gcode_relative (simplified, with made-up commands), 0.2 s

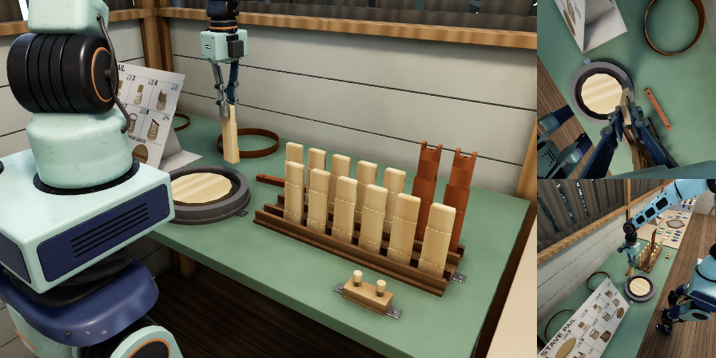R 491 134 220, -1 -1 -100, 99 -16 -1, 14. Base. Camera -274 -572 545, 71 54 -45, 60 -80 -1

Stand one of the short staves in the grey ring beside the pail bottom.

G91 G1 X0.5 Y0.4 Z-1.2 A0.3 B-0.3 C-1.1 S1.5
